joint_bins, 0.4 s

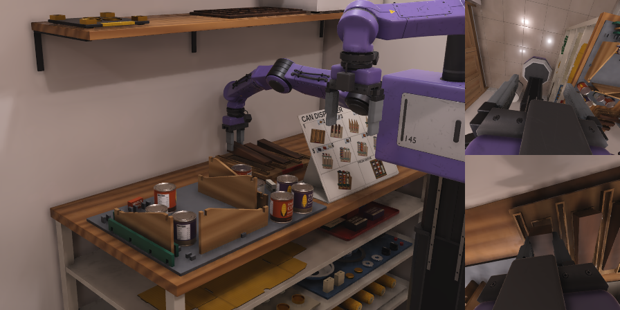R joints 131 77 -81 44 68 -78 5, 14 -837 949, 0 0 -100, -100 6 0, 39. L joints 152 -8 38 68 21 -103 71, 488 -18 1289, 0 0 -100, 0 -100 0, 94. Torso joints 839. Base. Camera 1481 620 1599, -67 -67 -31, -71 70 1

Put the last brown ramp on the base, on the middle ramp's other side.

128 134 132 121 124 127 125 80 129 128 128 129 128 128 128 255 128 128 128 128
